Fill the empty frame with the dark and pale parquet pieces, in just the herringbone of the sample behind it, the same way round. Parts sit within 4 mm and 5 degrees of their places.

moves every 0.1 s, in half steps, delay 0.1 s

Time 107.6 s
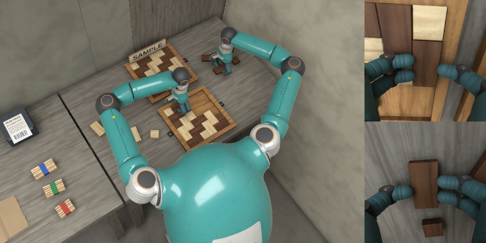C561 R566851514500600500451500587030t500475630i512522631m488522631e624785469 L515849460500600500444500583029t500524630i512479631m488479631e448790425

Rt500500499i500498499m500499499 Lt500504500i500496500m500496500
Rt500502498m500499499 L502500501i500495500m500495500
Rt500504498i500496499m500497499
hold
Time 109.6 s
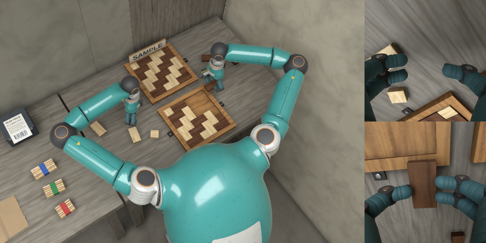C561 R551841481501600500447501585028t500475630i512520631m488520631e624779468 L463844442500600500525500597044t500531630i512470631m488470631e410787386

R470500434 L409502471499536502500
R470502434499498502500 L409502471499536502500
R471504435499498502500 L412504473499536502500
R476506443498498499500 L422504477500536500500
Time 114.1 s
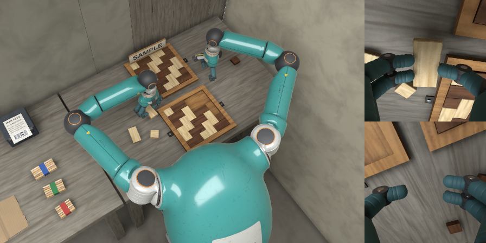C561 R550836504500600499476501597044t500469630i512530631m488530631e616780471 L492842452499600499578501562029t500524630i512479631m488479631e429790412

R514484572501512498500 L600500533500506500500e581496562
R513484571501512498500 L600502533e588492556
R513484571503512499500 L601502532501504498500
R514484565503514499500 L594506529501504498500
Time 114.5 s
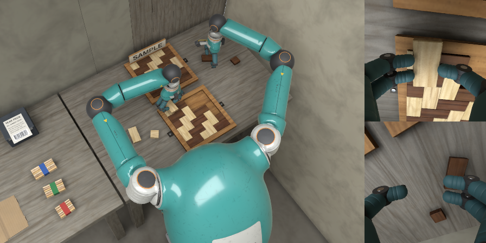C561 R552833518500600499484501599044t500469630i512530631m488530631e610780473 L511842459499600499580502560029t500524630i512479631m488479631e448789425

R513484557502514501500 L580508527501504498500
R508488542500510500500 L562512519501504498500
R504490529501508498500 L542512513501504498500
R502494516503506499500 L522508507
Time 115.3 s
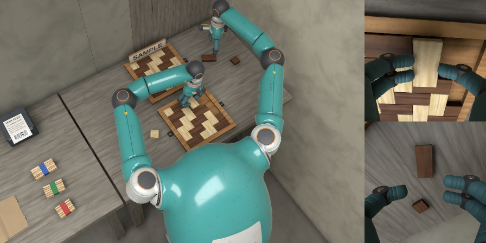C561 R555829531500600500495500600044t500469630i512530631m488530631e603780474 L529845464500600499582501557029t500524630i512479631m488479631e462790430

L499504502505502503500
L499508502507502504500
L500510500
L501508498502500501500
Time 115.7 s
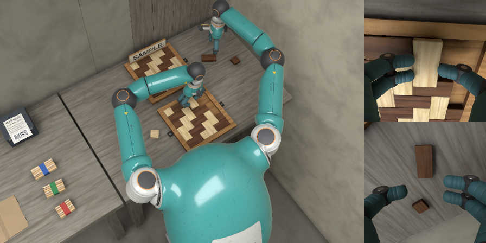C561 R555830531500600500495500600044t500469630i512530631m488530631e603780474 L528847465497600503583501556029t500524630i512479631m488479631e462790430

L502506497
L503502495
hold
L501500498498500499500
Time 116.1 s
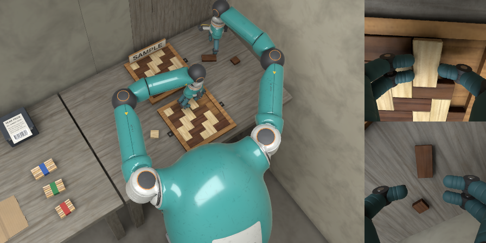C561 R555830531500600500495500600044t500469630i512530631m488530631e603780474 L529847464497600503583501556029t500524630i512479631m488479631e463791430

L500502500495500497500
L499506502495500497500
L497508501497500498500
L496508499
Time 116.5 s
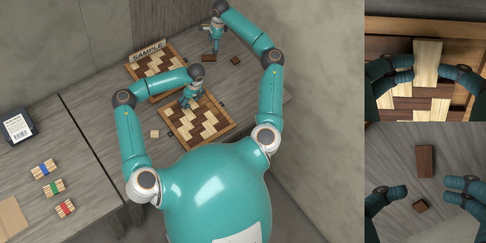C561 R555830531500600500495500600044t500469630i512530631m488530631e603780474 L529848464499600500583501556029t500524630i512479631m488479631e462792430

L497506498
L497504498t500495498i500503499
Lt500498500i500501500m500502500
Lt500501500i500499500m500499500
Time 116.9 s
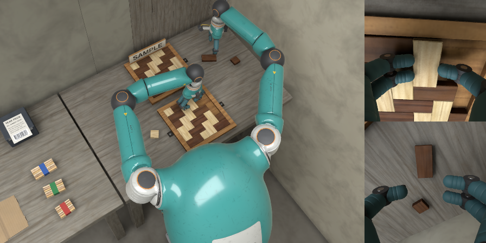C561 R555830531500600500495500600044t500469630i512530631m488530631e603780474 L528849464499600500583500556029t500525630i512479631m488479631e461792430

L500502500t500502500i500497500m500497500
Lt500504500i500496500m500496500
Li500495500m500495500
Lt500502500
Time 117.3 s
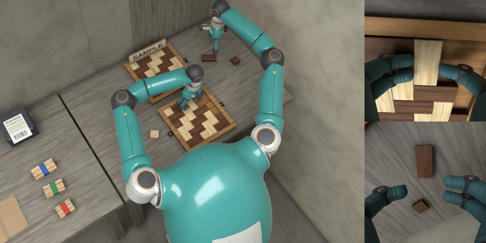C561 R555830531500600500495500600044t500469630i512530631m488530631e603780474 L528850464499600500583501556035t500528630i512476631m488476631e462793430

hold
L500498500t500502499i500497500m500497500
R499504502 L497490498t500503500i500496500m500496500
R499510502 L490484493500502500500
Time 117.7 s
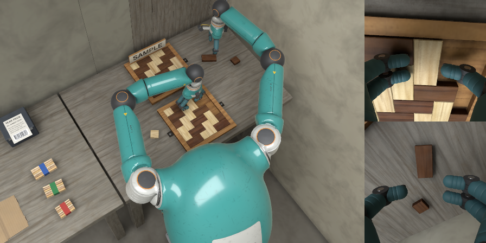C561 R555830531500600500495500600044t500469630i512530631m488530631e603780474 L528849463499600500583501556041t500530629i512472631m488472631e461792430

R498514499e500496500 L476480486500504500500
R498518499 L459478475500506500500
R498518499 L439482462500506500500
R497520501 L424490452500506500500
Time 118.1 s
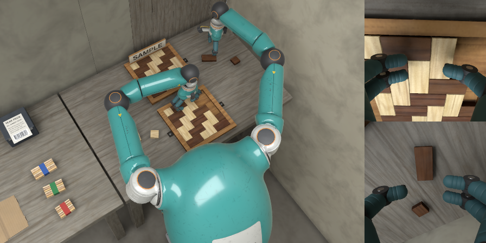C561 R554834531500600500494500600044t500469630i512530631m488530631e603781475 L517844457499600501585500552044t500531630i512470631m488470631e452790427

R496518499 L416496449498506499500
R496518499498500499500 L416498449497506501500
R496518499 L417500447499506502500
R497518498 L417500447499506502500
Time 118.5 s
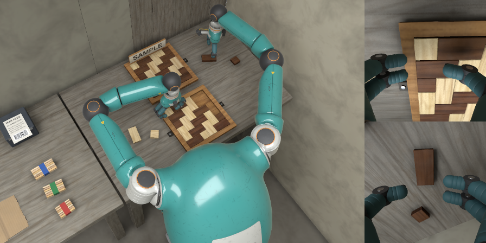C561 R553838530501600500494500600044t500469630i512530631m488530631e603782475 L499844445500600501588500548044t500531630i512470631m488470631e434790416

R498518499 L416500449498506499500e424494430
R497518501 L416500449498506499500e429492423
R496518499 L417502447499506502500e435496421
R496518499 L419502448499506502500e441492415
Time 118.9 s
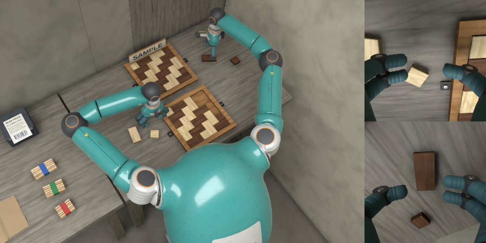C561 R553841530501600500495500600044t500469630i512530631m488530631e603784475 L483844435500600501589500545044t500531630i512470631m488470631e418789399

R498520499 L427506454497506501500
R498516499 L441506463498506499500
R498516499 L457510474
R500510500 L471508483499504502500
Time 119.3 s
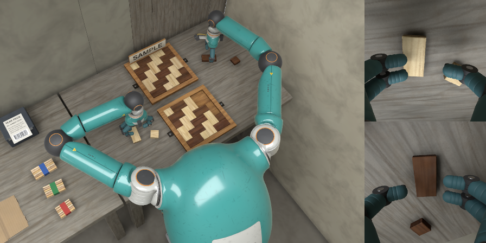C561 R552845530501600500494500600044t500469630i512530631m488530631e603786476 L470845427501600500591500542044t500531630i512470631m488470631e409788383

L487506491
L497502498
hold
hold
hold
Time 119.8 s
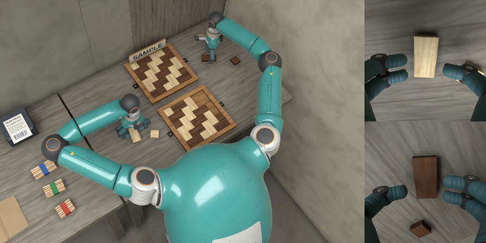C561 R552846530501600500494500600044t500469630i512530631m488530631e603786476 L468846425500600499592501540044t500531630i512470631m488470631e408788381

L500512500
L500524500501498498500t500499500i500503500m500503500
L500526500t500498500
L497522501t500495500i500505500m500505500
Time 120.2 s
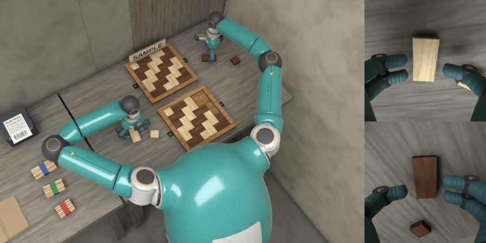C561 R552846530501600500494500600044t500469630i512530631m488530631e603786476 L468850425500600500591500541041t500530630i512472631m488472631e408790381

L500516500t500494500i500505500m500505500
L500508500i500505500m500505500
L500504500i500505500m500505500
Lt500498500i500505500m500505500
